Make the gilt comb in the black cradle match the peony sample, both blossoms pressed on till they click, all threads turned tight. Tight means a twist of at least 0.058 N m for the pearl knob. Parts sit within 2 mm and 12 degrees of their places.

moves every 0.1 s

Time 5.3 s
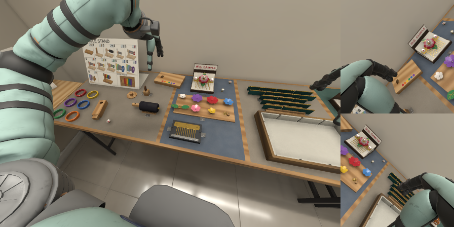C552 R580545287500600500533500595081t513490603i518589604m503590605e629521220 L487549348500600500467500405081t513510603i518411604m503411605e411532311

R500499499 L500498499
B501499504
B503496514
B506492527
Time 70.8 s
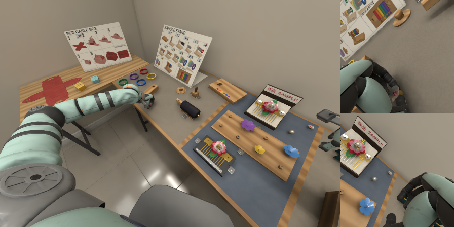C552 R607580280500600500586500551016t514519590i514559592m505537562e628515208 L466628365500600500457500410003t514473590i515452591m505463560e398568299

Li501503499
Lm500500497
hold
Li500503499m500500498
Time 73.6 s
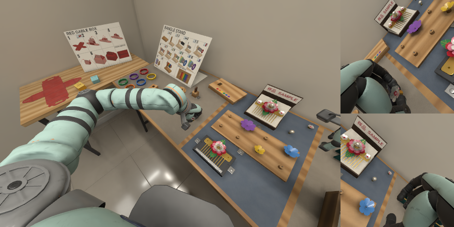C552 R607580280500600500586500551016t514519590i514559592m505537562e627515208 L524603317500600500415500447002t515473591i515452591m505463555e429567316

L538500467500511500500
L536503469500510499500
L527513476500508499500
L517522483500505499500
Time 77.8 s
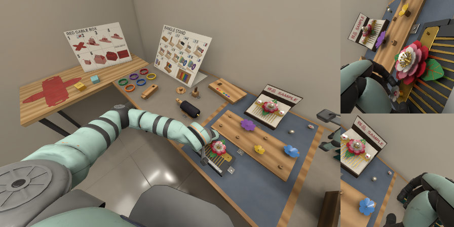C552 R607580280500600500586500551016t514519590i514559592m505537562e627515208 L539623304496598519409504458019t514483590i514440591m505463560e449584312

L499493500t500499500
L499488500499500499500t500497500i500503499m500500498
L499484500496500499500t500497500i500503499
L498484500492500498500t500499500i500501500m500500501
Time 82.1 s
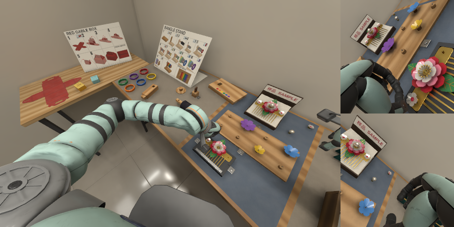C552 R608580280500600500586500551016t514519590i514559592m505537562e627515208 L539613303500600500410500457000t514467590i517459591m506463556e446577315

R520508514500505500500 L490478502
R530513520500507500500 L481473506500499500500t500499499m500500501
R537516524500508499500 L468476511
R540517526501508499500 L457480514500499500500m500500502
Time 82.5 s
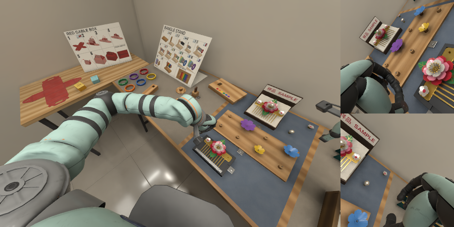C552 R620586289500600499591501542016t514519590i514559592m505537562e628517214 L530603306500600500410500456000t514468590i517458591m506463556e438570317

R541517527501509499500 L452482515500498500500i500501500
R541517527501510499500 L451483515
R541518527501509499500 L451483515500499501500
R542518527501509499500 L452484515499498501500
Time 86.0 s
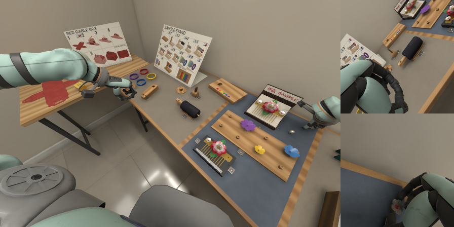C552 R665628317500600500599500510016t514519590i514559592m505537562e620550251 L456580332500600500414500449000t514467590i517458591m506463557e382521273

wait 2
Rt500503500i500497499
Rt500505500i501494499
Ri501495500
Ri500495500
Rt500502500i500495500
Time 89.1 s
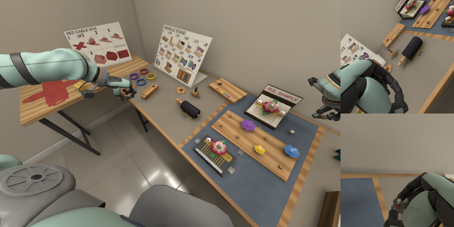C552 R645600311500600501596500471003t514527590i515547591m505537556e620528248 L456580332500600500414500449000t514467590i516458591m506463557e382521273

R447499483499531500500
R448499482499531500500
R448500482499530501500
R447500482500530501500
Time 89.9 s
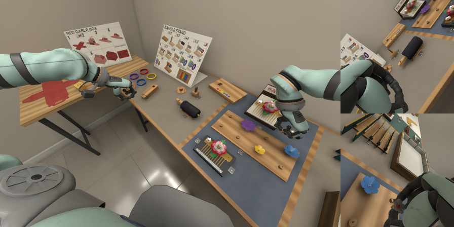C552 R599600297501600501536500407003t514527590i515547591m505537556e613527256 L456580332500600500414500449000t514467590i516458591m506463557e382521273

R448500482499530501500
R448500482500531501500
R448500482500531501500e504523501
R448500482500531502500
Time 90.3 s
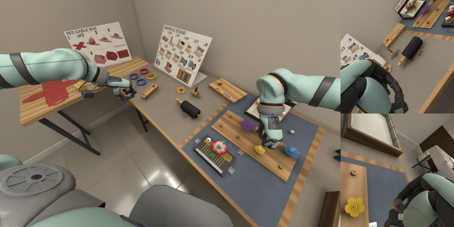C552 R577600290501600501491501400003t514527590i515547591m505537556e615535257 L456580332500600500414500449000t514467590i516458591m506463557e382521273

R448501483500530502500
R452504484499528501500
R458510485499525501500
R471519489500518502500
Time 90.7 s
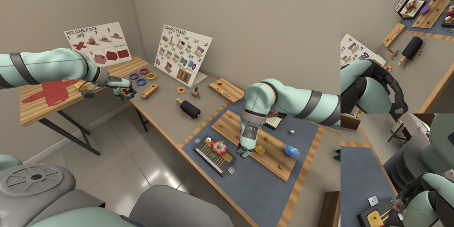C552 R558603284501600500454500411003t514527590i515547591m505537556e616547257 L456580332500600500414500449000t514467590i516458591m506463557e382521273

R484526494500510502500
R494528497
R499526498
R500519498
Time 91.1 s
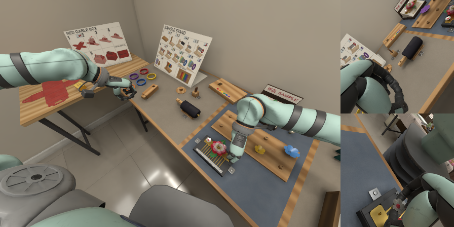C552 R555615283500600499449499414003t514527590i515547591m505537556e615556256 L456580332500600500414500449000t514467590i516458591m506463557e382521273

R500512499
R500505499
hold
hold
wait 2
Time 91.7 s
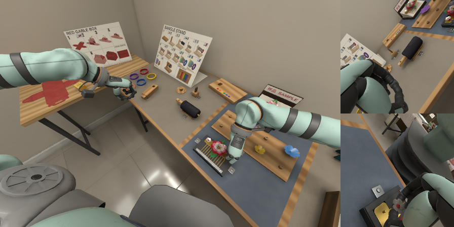C552 R555618283500600500449500414003t514527590i515547591m505537556e615558256 L456580332500600500414500449000t514467590i516458591m506463557e382521273

R500501499498504499500
R501504499496507498500
R501507499494509497500
R501508499493510496500
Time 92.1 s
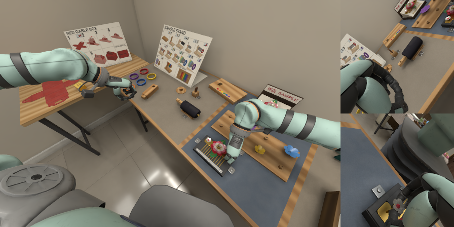C552 R555620283503600492440496420003t514527590i515547591m505537556e614560257 L456580332500600500414500449000t514467590i516458591m506463557e382521273

R501507499495508497500
R501505499
R501504499
R500503499
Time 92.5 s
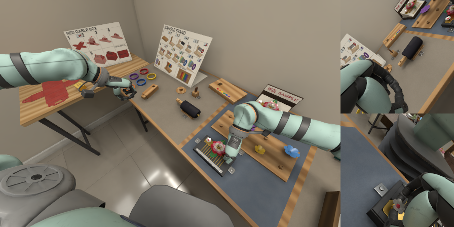C552 R555623283504599489436494423003t514527590i515547591m505537556e614562257 L456580332500600500414500449000t514467590i516458591m506463557e382521273

R500502499 Li500502499
hold
hold
Rt501502500
Rt500501500i500499500
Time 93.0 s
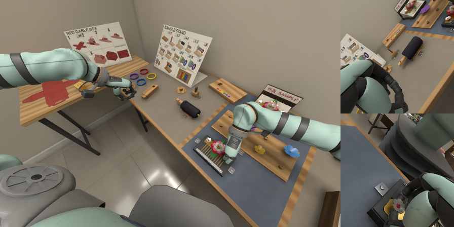C552 R555624283504599489436494423003t514527590i515547591m505537556e613563257 L456580332500600500414500449000t514467590i516458591m506463557e382521273

Rt500499500i500501500
Rt500498500
Rt500497500i500502500
Rt500497500i500503500
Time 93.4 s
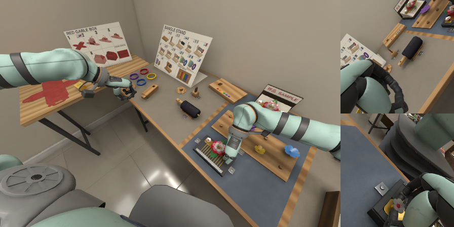C552 R555624283504599489436494423005t514525589i515549591m505537556e613563257 L456580332500600500414500449000t514467590i516458591m506463557e382521273

Rt499494501i499508500m500500501
Rt499492502i499508500m500500503
Rt499492502m500500505
Rt499493501
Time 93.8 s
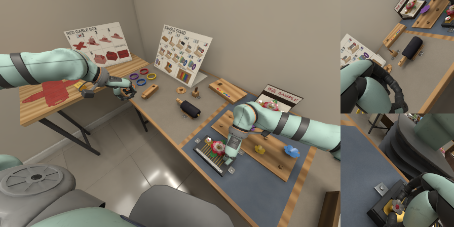C552 R555623283504599489436494423014t514520590i515557591m505537559e614563257 L456580332500600500414500449000t514467590i516458591m506463557e382521273

R501499499t500494501m500500503
R501494499i500501500m500500502
R501488499
R500482499504500502500t501503500
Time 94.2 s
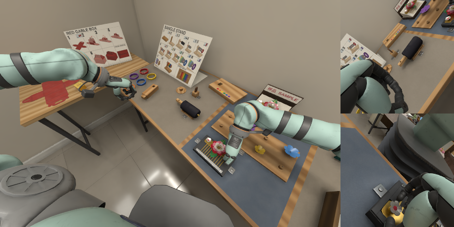C552 R555621283504599489436494423020t514514591i514558592m505536562e614561256 L456580332500600500414500449000t514467590i516458591m506463557e382521273

R500480499508500503500t501506500
R500483498507500503500 Lt501499499
R500489498505500502500
R500495499
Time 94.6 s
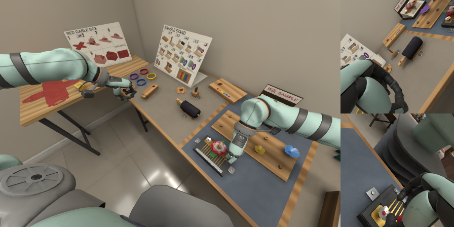C552 R555615283501600499436500423015t515520591i514558592m505536562e617558253 L456580332500600500414500449000t515467590i516458591m506463557e382521273

R501498500501500501500
hold
hold
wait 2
Ri500497500
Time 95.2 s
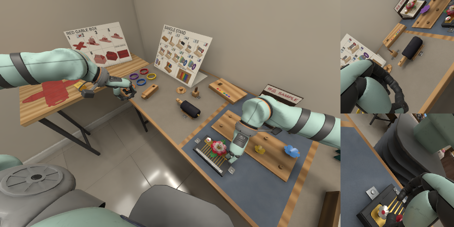C552 R555614284500600500436500423015t515520591i514558592m505536562e618558253 L456580332500600500414500449000t515467590i516458591m506463557e382521273

R500500499t500503500i500495500
R500502499
R500504499t500504500i501495500
R501505498i501495500
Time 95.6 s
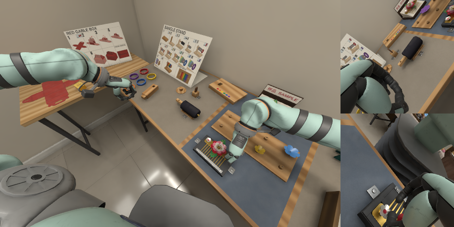C552 R555616284500600500436500423009t515523591i515553592m505536562e617559253 L456580332500600500414500449000t515467590i516458591m506463557e382521273

R501506498t500503500i501495500
R500507499t500503500i500495500
R500507499t500503500i500495500
R500506499t500503500i500495500
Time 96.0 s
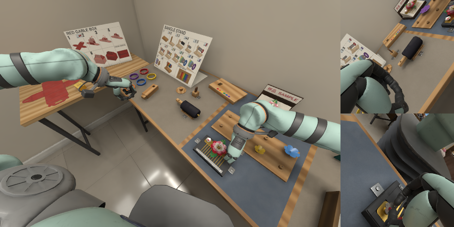C552 R555620284500600500436500423002t515527591i515547592m505536562e617561253 L456580332500600500414500449000t515467590i516458591m506463557e382521273

R500505499t500503500i501495500
R500505499t500504499
R501507499t500504500
R501508498t500504500i500501500
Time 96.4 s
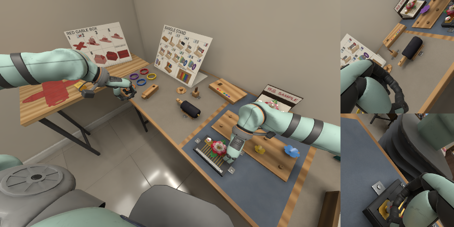C552 R555621284500600500436500423000t515530590i517542590m505536562e617562253 L456580332500600500414500449000t515467590i516458591m506463557e382521274

R502509499t500499500
Rt500503499i500498499m500500499
Rm500500498
Ri500498501
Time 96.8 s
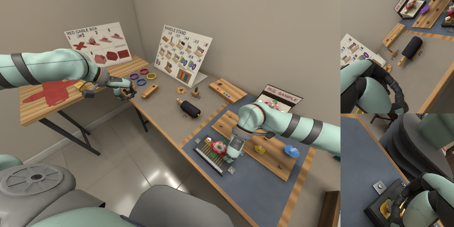C552 R555622284500600500436500423000t514531588i517541588m505537561e617562254 L456580332500600500414500449000t515467590i516458591m506463557e382521274

R501506498t501502501m500500498
R501502498
R501497498
R501489498
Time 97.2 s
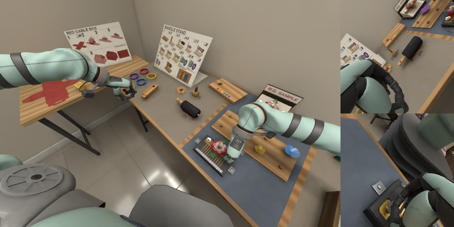C552 R555621283500600500436500423000t515531589i516541590m506537560e617562253 L456580332500600500414500449000t515467590i516458591m506463557e382521273

R501482499t500503500i500498500
R500482499t500504499i500497499
R500487498t501505498i501496498m500500499
Rt501505498
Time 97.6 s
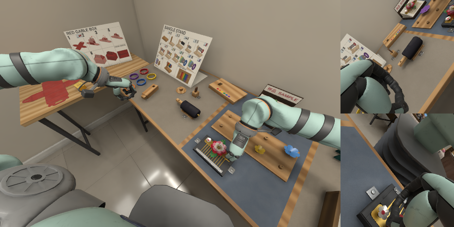C552 R555615283500600500436500423000t515532590i517541591m506537559e618558253 L456579332500600500414500449000t515467590i516458591m506463557e382521273

Rt501506497i501495497m500500499
Rt501507497m500500499
R500496499
R500492498t501502499i500499499m500500497
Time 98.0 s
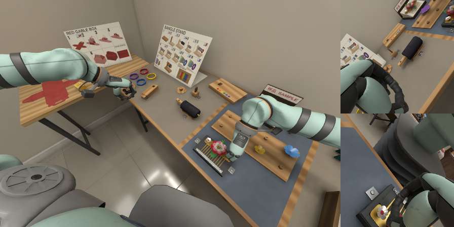C552 R555614283500600500436500423000t514533590i517541591m506537558e618558253 L456580332500600500414500449000t515467590i516458591m506463557e382521273

R501491498t501501500i500500499
R501492499
R500494499m500501500
Rt500501499i500499500m500500501
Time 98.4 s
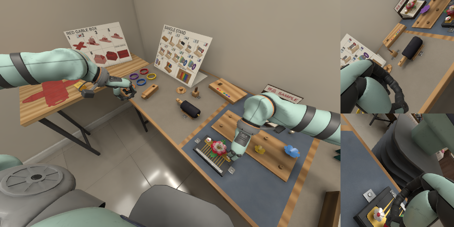C552 R555611283500600500436500423000t515532590i517542590m506537556e618557253 L456580332500600500414500449000t515467590i516458591m506463557e382521273

Lt500498500
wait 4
Rt500501501i500500501m500500501
Rt501494508i498511510m499499512
Rt497478515i500528516m498510534
Rt499465513i501542511m499534545
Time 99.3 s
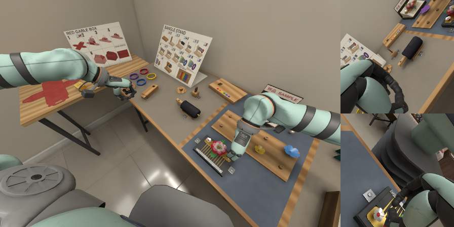C552 R555611283500600500436500423005t515526598i515553601m505535570e618556253 L456580332500600500414500449000t514467590i516458591m506463557e382521273

Rt498467507i504533504m500552536
Rt500476500i504520499m501546517
Rt500488498
Rt500494498i502504499m501510499
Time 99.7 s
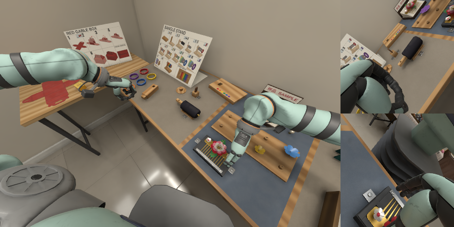C552 R555611283500600500436500423081t513492604i519587605m505587606e618556253 L456580332500600500414500449000t514467590i516458591m506463557e382521273

hold
R500496499t500507501i501497500m500496500
R500490499t500513501i500490500m500490500
R502482500500499500500t500516501i500488500m500488500 Li501501499
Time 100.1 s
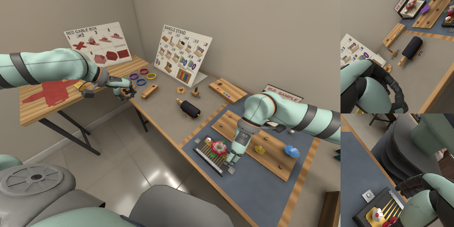C552 R555610283500600500436500423081t513493604i520585605m505587605e618556253 L456580332500600500414500449000t514467590i516458591m506463557e382521273

R506474501500497500500t500513500i500489500m500488500
R516474504500492500500t500512500i500488500m500488500 Lt500499499
R532484509500483500500i500487500m500488500
R545494514500475500500t500508500i500489500m500488500
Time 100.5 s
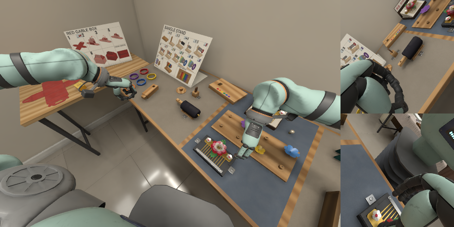C552 R563600286499600500448500415045t513511605i520568605m505570605e619547253 L456580332500600500414500449000t514467590i517458591m506463557e382521273

R551498516500472499500i500495500m500495500
R552499517500472499500i500497500m500495500
R551499516500472499500t500501500m500499500
R551499516500471499500t500509498i499494499m500494498
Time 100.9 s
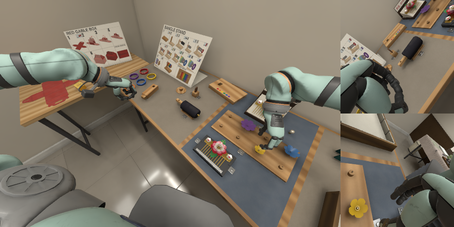C552 R585600293499600500487500401034t513516605i520562605m505563605e616536255 L456580332500600500414500449000t514467590i517458591m506463557e382521273

R552499516500471499500t499500500i500499500m500499500
R553499516501471498500t499500500i500501500
R552499516501471498500t500497501 Lt501498500i500502500
R552499517501471499500
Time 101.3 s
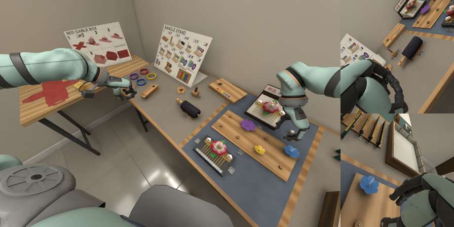C552 R607600301499600500529500404032t512517604i520561605m505561605e613529257 L456580332500600500414500449000t514467590i517458591m506463557e382521273

R552498517500471499500
R551500516500472499500
R549503515501473499500
R542509513501477499500
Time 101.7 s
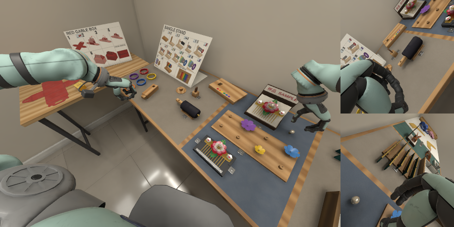C552 R629601308498600499565500424032t513517605i520561605m505562605e612528258 L456580332500600500414500449000t514467590i517458591m506463557e382521273

R529519508501483498500
R516527504501490499500
R507528502
R503524500501499499500
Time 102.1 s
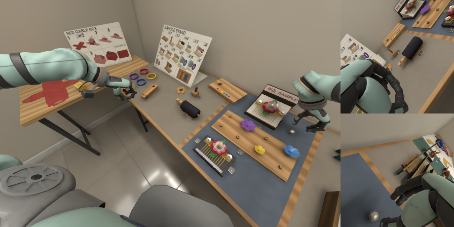C552 R637611311499600499577500436032t513517605i520562605m505562605e613536259 L456580332500600500414500449000t514467590i517458591m506463557e382521273

R500517499
R500509498
R500504498
hold
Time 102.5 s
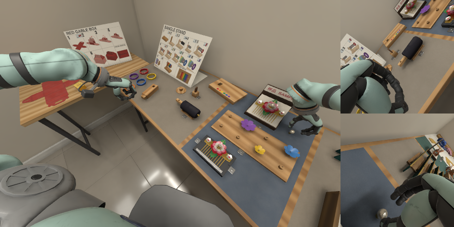C552 R638617311500600500577500436032t513517605i520562605m505562605e613539259 L456580332500600500414500449000t514467590i517458591m506463557e382521273

hold
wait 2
R499501499
R499505499
R499508499
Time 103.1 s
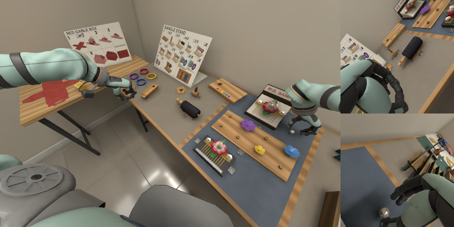C552 R637618311500600500577500436032t513517605i520562605m505562605e613540260 L456580332500600500414500449000t514467590i517458591m506463557e382521273

R500510499
R500508499
R500504499
R500501499
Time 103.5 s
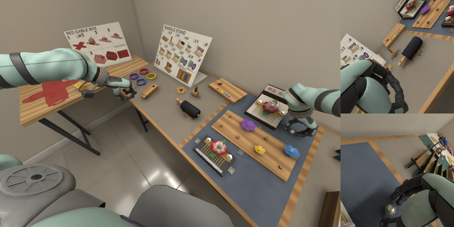C552 R637622311500600500577500436032t513517605i520562605m505562605e612543261 L456580332500600500414500449000t514467590i517458591m506463557e382521273

Lt500499499
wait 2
Rt500506500i500495500m500495500
hold
Rt500506500m500495500
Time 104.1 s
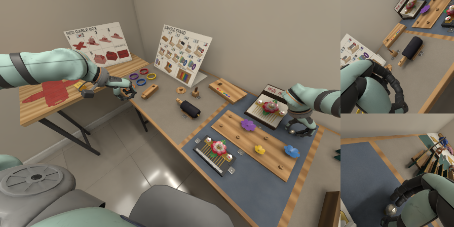C552 R637622311500600500577500436028t513519605i520559605m505560605e612543261 L456580332500600500414500449000t514467590i517458591m506463557e382521273

Rt500505500i500495500m500495500
Rt500505500i500495500m500495500
Rt500504500m500495500
Rt500505500i500495500m500495500
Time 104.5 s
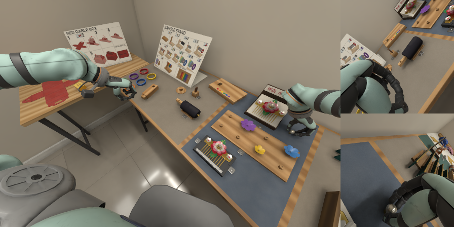C552 R637622311500600500577500436015t513526605i520553605m505553606e612543261 L456580332500600500414500449000t514467590i517458591m506463557e382521273

Rt500505500i500495500m500495500
Rt499500500i500495500m500500499 Lt501498499
Rt500504499i500499500m500498499
Rt500509497i499498499m500496498
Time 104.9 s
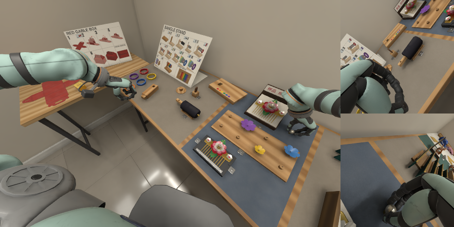C552 R637622311500600500577500436013t513525605i520550606m505551605e612543261 L456580332500600500414500449000t514467590i517458591m506463557e382521273

Rt501511497
hold
Ri499496498m500495498
Ri499495498m500494498
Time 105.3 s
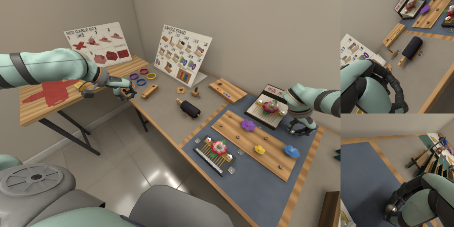C552 R637622311500600500577500436011t513528605i520551605m505551606e612543261 L456580332500600500414500449000t515467590i517458591m506463557e382521273

hold
Rt501510497
R500495499
R500489499t501511497
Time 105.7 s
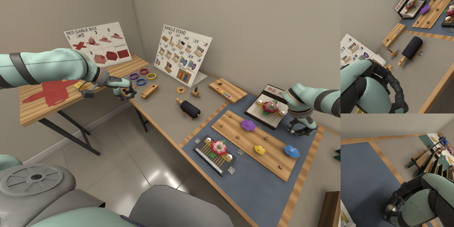C552 R637622311500600500577500436011t513527605i520551605m506551606e612543261 L456580332500600500414500449000t515467590i517458591m506463557e382521273

R500481498
R500472498
R500468498
R500467499
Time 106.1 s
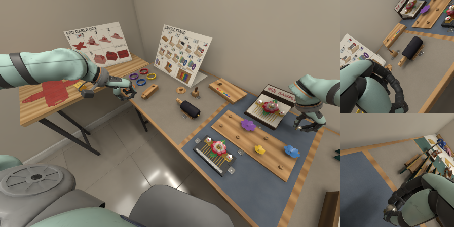C552 R637611311500600500577500436011t513528605i520551605m506551606e613535259 L456580332500600500414500449000t515467590i517458591m506463557e382521273

R495468498500499500500t501512496m499493497
R487469496499498500500
R474477493499496500500i499494498
R459489490500493500500
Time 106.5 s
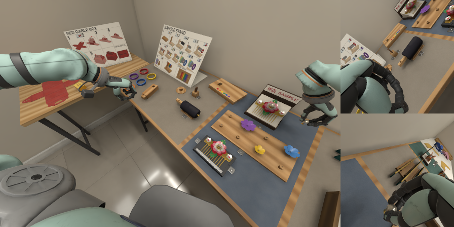C552 R631599310500600500579500439010t513528605i520551605m505551606e613526256 L456580332500600500414500449000t515467590i517458591m506463557e382521273

R450497488500492500500
R447499487500491501500e498495500
R446499487500491501500
R446500488499491501500
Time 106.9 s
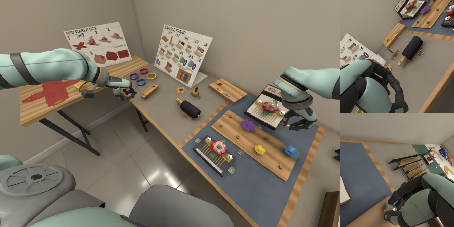C552 R609598305501600501587500450010t513528605i520551605m505551606e612522255 L456580332500600500414500449000t515467590i517458591m506463557e382521273

R446500488499491501500
R446499488500491501500
R446499487500492501500
R446499487500492501500
